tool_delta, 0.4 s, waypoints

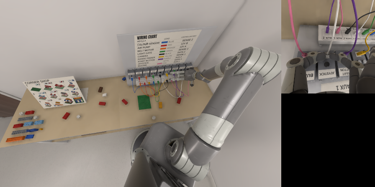R 403 732 609, -27 71 65, -96 -11 -27, 9, tips 0 -19 158, 30 126 156, 0 14 161, -30 126 156. Base. Head 33 62. Camera 923, 0 88 47, 100 0 0

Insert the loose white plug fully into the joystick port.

R495499506500500500491t500509495i500500500m500484491r500499500 B500500500
